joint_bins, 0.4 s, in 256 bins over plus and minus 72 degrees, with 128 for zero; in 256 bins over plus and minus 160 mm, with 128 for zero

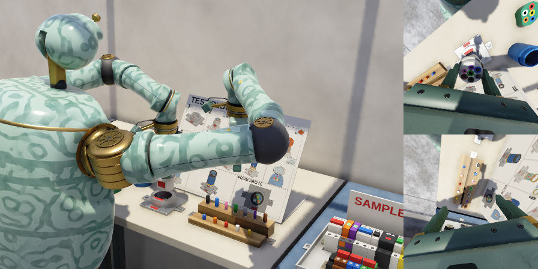R joints 116 53 -91 111 -117 121 -116, 454 -246 202, -1 0 -100, 72 69 -1, 110. L joints 108 6 -95 105 129 -101 99, 378 -42 116, 0 1 -100, 52 85 1, 50. Torso joints 279. Base. Camera -456 -1060 748, 64 67 -37, 73 -69 2

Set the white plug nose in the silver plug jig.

128 128 128 128 128 128 128 255 125 128 126 128 123 130 128 93 128 128 128 128
